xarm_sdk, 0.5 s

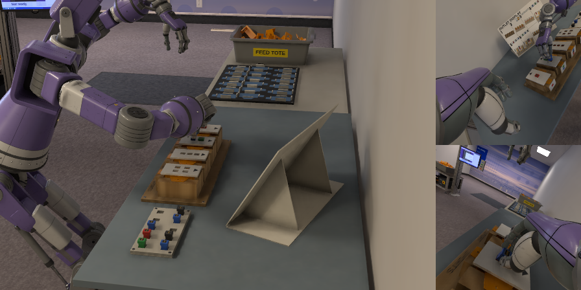R 485 12 107, -13 34 -93, 17 93 32, 13, tips 15 33 124, 24 62 125, 6 60 125, -10 43 56. L 425 358 317, 0 0 -100, -77 64 0, 48, tips 15 -15 125, 24 -78 125, 6 -79 125, -10 -40 67. Base. Camera 441 -1828 843, 6 92 -39, 100 -7 0
right.set_servo_cartesian([484.8, 11.7, 107.3, 161.3, -10.5, 173.1])
right.set_gripper_position(113)
right.move_thumb(14.9, 33.0, 124.2)
right.move_index(23.6, 61.5, 124.9)
right.move_middle(6.0, 60.1, 125.3)
right.move_ring(-9.9, 43.0, 55.7)
left.set_servo_cartesian([425.1, 357.9, 316.8, 180.0, 0.0, -130.0])
left.set_gripper_position(428)
left.move_thumb(14.6, -15.1, 124.7)
left.move_index(23.7, -78.4, 125.2)
left.move_middle(6.2, -78.6, 125.2)
left.move_ring(-10.0, -40.1, 66.6)
base.move(0.0, 0.0, 0.0)

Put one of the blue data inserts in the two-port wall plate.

right.set_servo_cartesian([481.7, 15.8, 101.8, 169.6, -3.8, 172.1])
right.set_gripper_position(2)
right.move_thumb(14.6, 43.1, 121.3)
right.move_index(23.3, 56.8, 123.3)
right.move_middle(5.7, 54.4, 123.1)
right.move_ring(-9.9, 43.1, 55.7)
left.set_servo_cartesian([425.2, 357.8, 316.9, 180.0, 0.0, -130.0])
left.set_gripper_position(429)
left.move_thumb(14.5, -15.2, 124.7)
left.move_index(23.8, -78.6, 125.2)
left.move_ring(-10.0, -40.1, 66.7)
